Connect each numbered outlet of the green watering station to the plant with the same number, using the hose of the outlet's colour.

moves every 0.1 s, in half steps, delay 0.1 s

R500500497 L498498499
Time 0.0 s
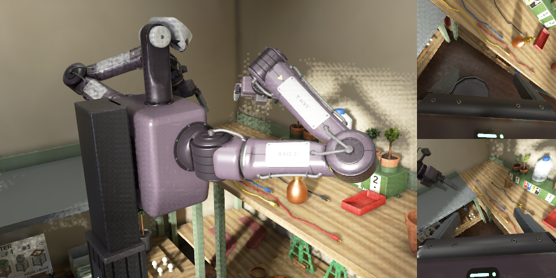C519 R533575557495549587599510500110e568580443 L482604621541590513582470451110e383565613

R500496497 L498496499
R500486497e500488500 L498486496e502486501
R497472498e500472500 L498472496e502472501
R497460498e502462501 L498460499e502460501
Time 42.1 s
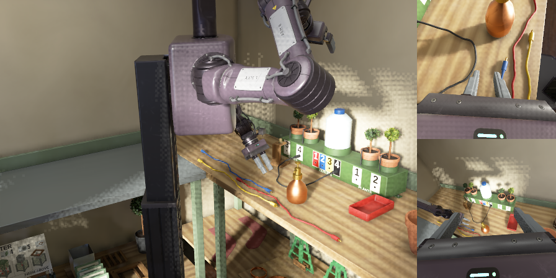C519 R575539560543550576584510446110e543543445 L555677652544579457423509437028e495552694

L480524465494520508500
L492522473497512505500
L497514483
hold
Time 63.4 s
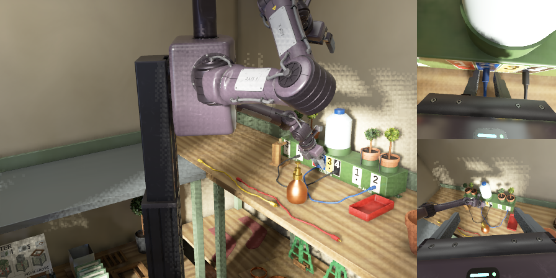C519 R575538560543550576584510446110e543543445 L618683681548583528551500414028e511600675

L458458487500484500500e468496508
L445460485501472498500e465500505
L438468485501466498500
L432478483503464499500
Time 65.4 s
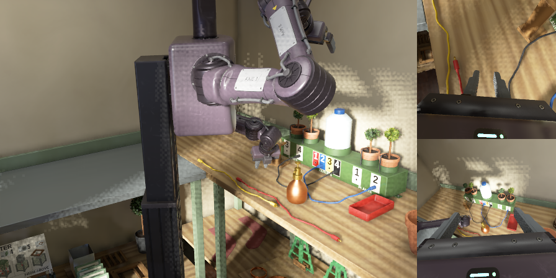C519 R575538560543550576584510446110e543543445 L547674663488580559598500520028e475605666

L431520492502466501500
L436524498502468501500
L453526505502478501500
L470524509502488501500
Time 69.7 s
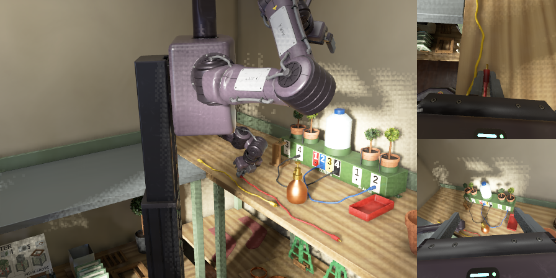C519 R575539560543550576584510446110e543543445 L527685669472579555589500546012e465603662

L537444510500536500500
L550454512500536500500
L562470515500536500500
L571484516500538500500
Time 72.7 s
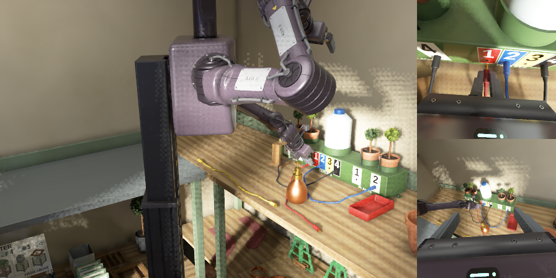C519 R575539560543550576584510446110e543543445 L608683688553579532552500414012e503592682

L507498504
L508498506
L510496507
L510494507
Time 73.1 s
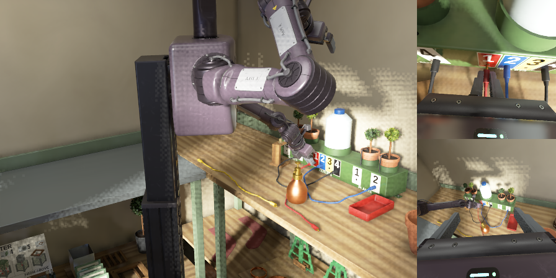C519 R575539560543550576584510446110e543543445 L611683689553579532552500414012e505593681

L513492509501500498500
L517490514502498494500
L520490516
L522488517
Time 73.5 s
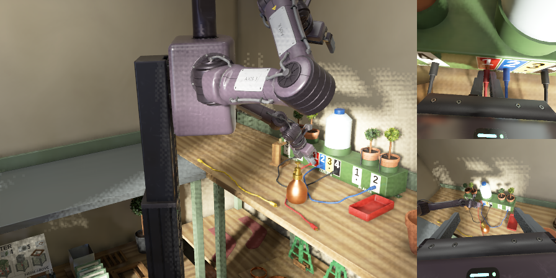C519 R575538560543549576584510446110e543543445 L612683690553579531552499414012e506594681

L527488521503498492500
L531486526505496489500
L536484529
L539482531505496489500
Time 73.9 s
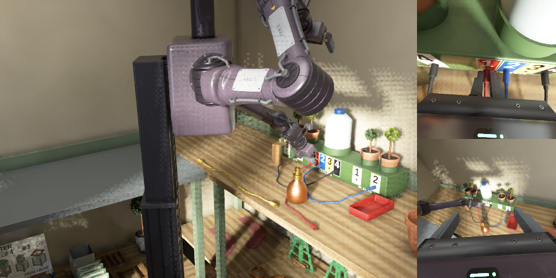C519 R574538559543549576584510446110e543543445 L613683691553579531552500414012e507595680

L534480528
L533482527
L521486519504496491500
L509490508502498494500
L499494502501500498500
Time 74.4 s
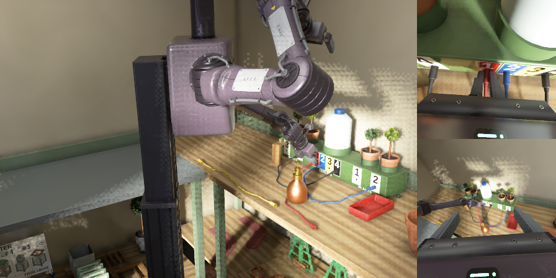C519 R575538560543549576584510446110e543543445 L613683691552579531552500414012e507595680

L493498496500500500500
L492498494
hold
hold
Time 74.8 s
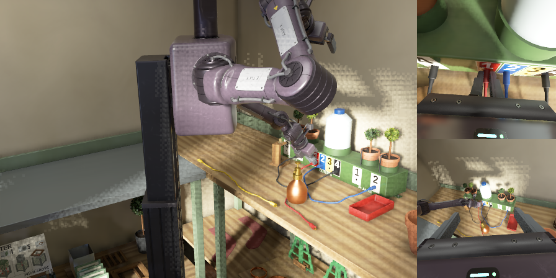C519 R575539561543550576584510446110e543543445 L613683691553579532552500414012e506594681

hold
L493498496500502500520
L493498496
L493498496501500503500
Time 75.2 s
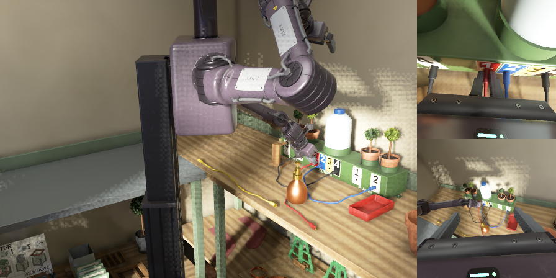C519 R575539560543550576584510446110e543543445 L613683691553579531551500414012e506594681

L495498497
L498496499500500500500
L500494500
L498478496
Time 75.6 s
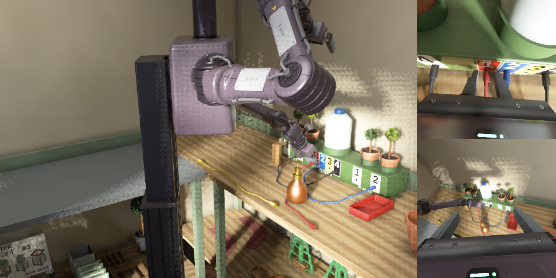C519 R575538560543550576584510446110e543543445 L613683690552579531551500414032e506594681

L493456488500504500500
L488432471500514500500
L485418451500526500500
L482420433500532500500e481444528
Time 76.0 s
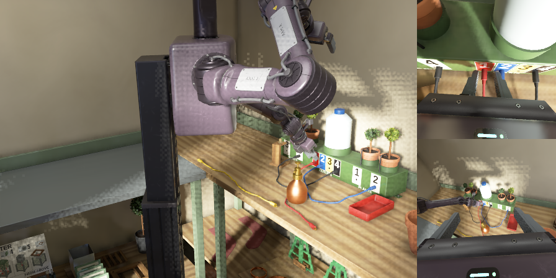C519 R575539560543550576584510446110e543543445 L612674687554579529547500412032e504588685

L479432416500532500500
L477446405500532500500
L476456400500534500500
L472466395499534502500
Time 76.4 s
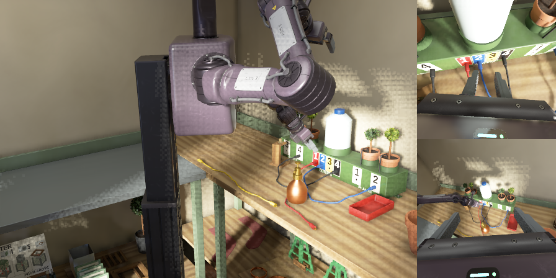C519 R575538560543550576584510446110e543543445 L608659670559579515525500403032e500576690

L470470393499534502500
L470474393500534500500
L471476392498532499500
L471476392498532499500
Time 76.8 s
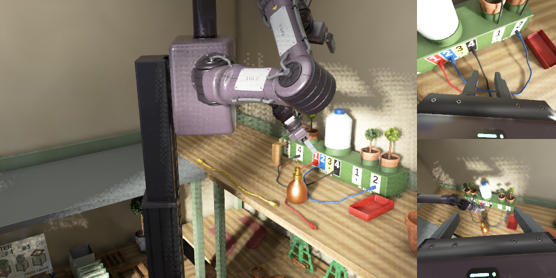C519 R575539560543550576584510446110e543543445 L602653647561580500499500400032e501572692

L471474392500534500500
L469476392500534500500
L470476393500532500500
L470476393500532500500
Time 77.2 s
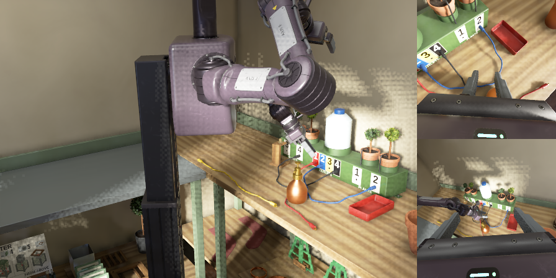C519 R575539560543550576584510446110e543543445 L595648624559579484474500403032e502577690

L470476393500534500500
L468482394499534502500
L466490393499534502500
L468508394500534500500
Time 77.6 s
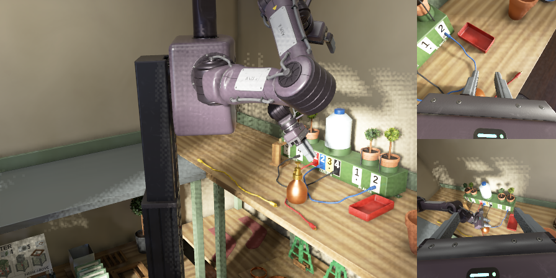C519 R575539560543550576584510446110e543543445 L589643600553580470451500413032e507589684

L470526398500532500500e523564448
L471550413500532500500e512554453
L475572430500532500500e503540463
L480590451499534502500
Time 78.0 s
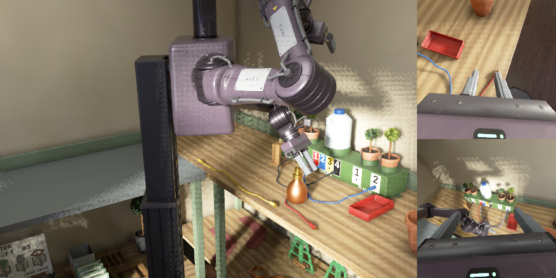C519 R575539560543550576584510446110e543543445 L583649579544580459431500428032e512602673

L486600471499534502500
L492602487498532499500
L493596496498528499500
L494572501500518500500
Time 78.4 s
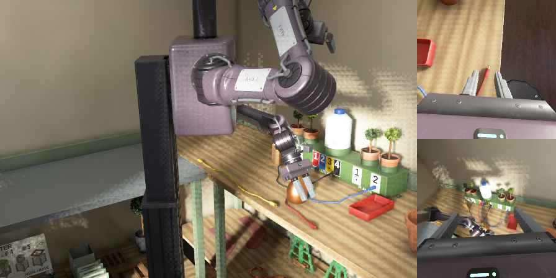C519 R575539560543550576584510446110e543543445 L580670570531580449415500448032e513607668

L496546502500510500500
L497524501
hold
hold
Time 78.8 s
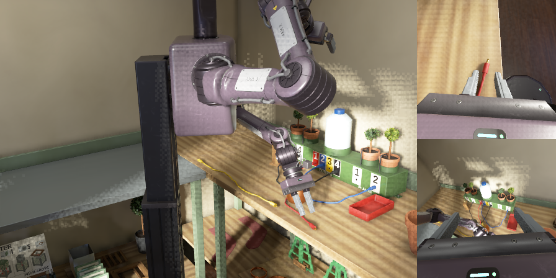C519 R575539560543550576584510446110e543543445 L579682570526580446410500456032e514609666

hold
L502510494
L506522487
L508528481
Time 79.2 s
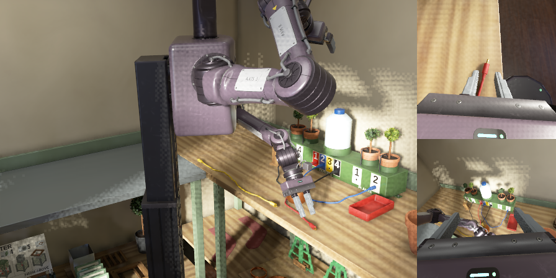C519 R575538560543550576584510446110e543543445 L580684569526580446410500456032e514609665

L509530479
L507524483
L502516489
L501506496
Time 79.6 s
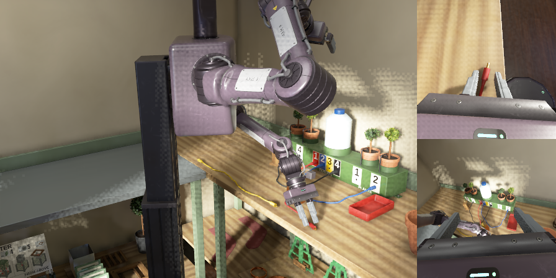C519 R575539560543550576584510446110e543543445 L582690565526580446410500456032e517613659

hold
L500498500
hold
L498498499500500500468
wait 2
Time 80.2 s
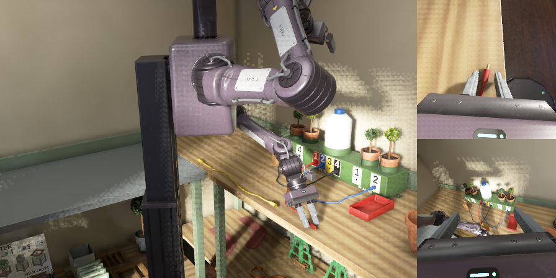C519 R575539560543550576584510446110e543543445 L582690565526580446410500456032e517613659

hold
L499500502
hold
hold
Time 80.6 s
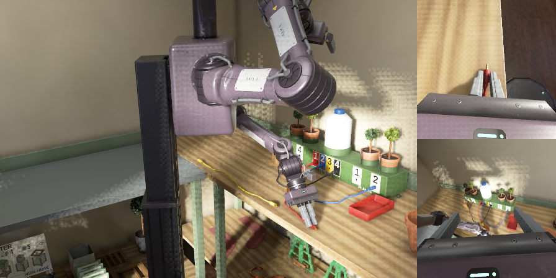C519 R575538560543549576584510446110e543543445 L582690565526580446410500456012e517613659

hold
L499496502
L498478503e495498504
L497452505501498498500
L489428517500492500500
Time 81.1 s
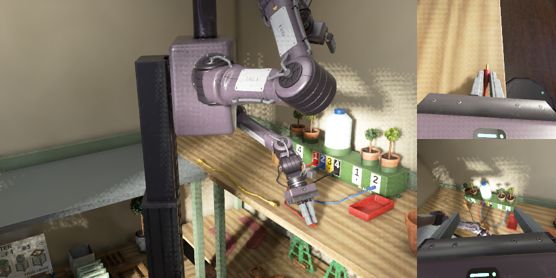C519 R575539560543550576584510446110e543543445 L582687565527580446410500456012e516613659

L484410528499488502500
L477406542494484508500
L472408556490480515500
L468418565488478518500
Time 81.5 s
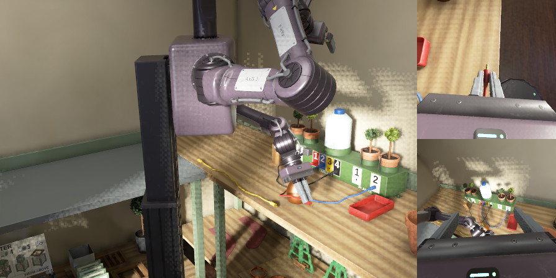C519 R575538560543549576584510446110e543543445 L578668572529580447416495447012e513607669

L465428570488476518500
L465434580487474516500
L468442584489472512500
L472454585493474507500
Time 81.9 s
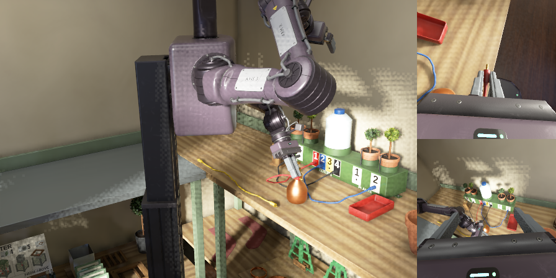C519 R575539560543549576584510446110e543543445 L571652589530578445429480433012e505590684

L479464585495476504500
L486474582496476502500
L492486584500474500500
L496494589501474498500
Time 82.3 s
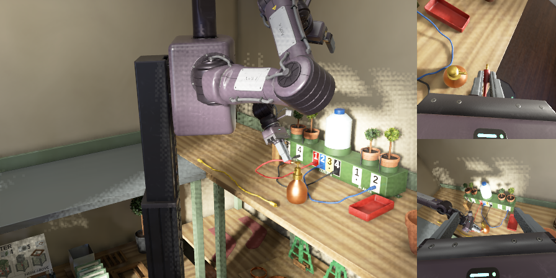C519 R575538560543550576584510446110e543543445 L567645607537578449443475421012e501557694

L507502601501470498500
L521512608501466498500
L544522599502464497500
L563532586504462498500
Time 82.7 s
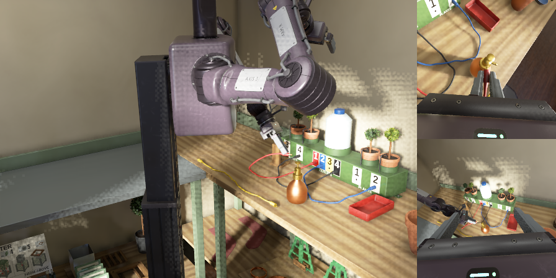C519 R575539560543550576584510446110e543543445 L570647629548578459463476410012e506533692

L576538566508462498500
L585540545511464498500
L588542527513464499500
L588540516514464500500
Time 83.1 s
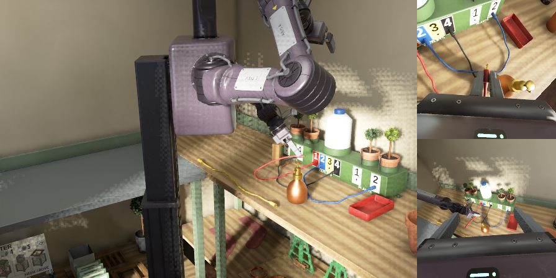C519 R575539560543550576584510446110e543543445 L588656642558578479489482402012e503549694

L588540501514466500500
L588540487516466501500
L588542477516466501500
L588540470513466502500
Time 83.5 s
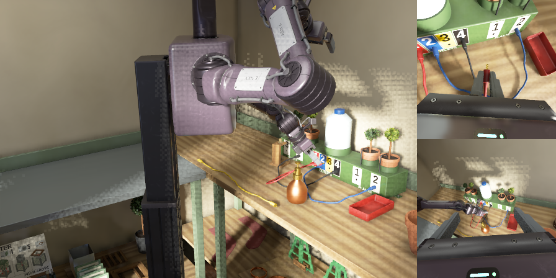C519 R575538560543550576584510446110e543543445 L611667642560580506519494402012e506592682

L588544472511464502500
L587546479508464503500
L580546489504466501500
L570540496503472499500
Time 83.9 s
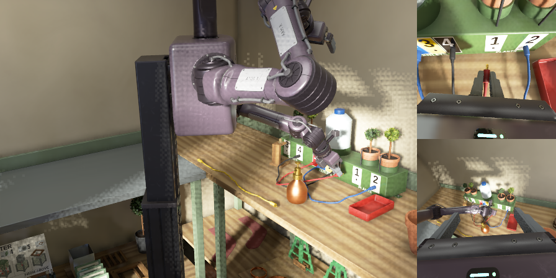C519 R575539560543550576583510446110e543543445 L630677637553581526544500410012e524607663

L551530503501482498500
L533518505
L513508506
L502500504501500498500
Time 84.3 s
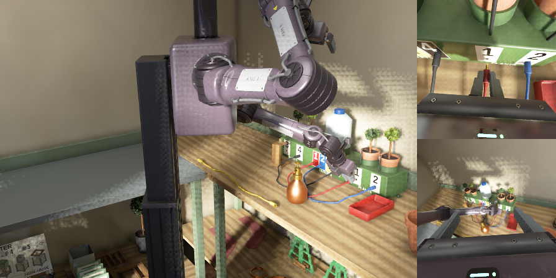C519 R575539560543550576584510446110e543543445 L638683637551580531551500414012e531609656

hold
hold
L502500504
L506500506
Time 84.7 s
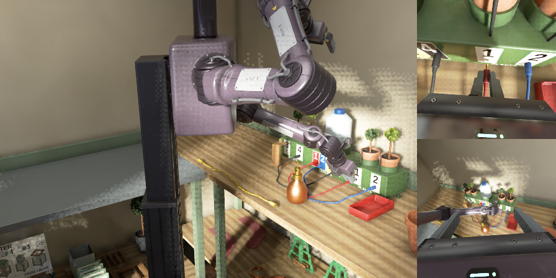C519 R575538560543550576584510446110e543543445 L638683638551580531552500414012e532609656

L507498507
L508496506
L509496508
L509496508499498497500
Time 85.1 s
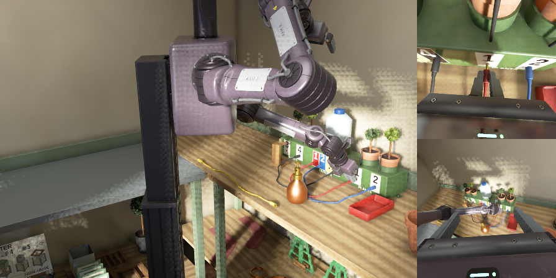C519 R575539560543550576584510446110e543543445 L640683639551580531552500414012e533608655

L511494509
L514494514502498497500
L518492517
L518492519502496494500
